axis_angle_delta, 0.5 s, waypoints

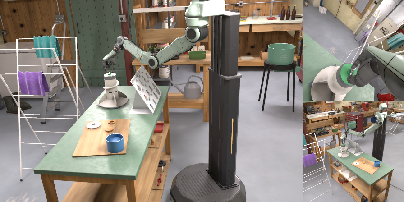R 565 -583 284, 0 0 -100, 92 -40 0, 14, tips 20 32 149, 21 78 150, 8 52 89, -13 49 80. Base. Camera 889 1737 982, -25 -89 -39, -95 30 -7

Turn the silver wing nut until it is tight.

position: 0.4 -0.5 -0.1; rotation: -0.10 -0.04 -0.99 4.0; gripper: 0.0; thumb: 0.1 1.5 -0.3; index: 0.1 -1.2 -0.3; middle: 0.0 0.0 -0.5; ring: 0.0 0.0 -0.4
base: 0.0 0.0 0.0
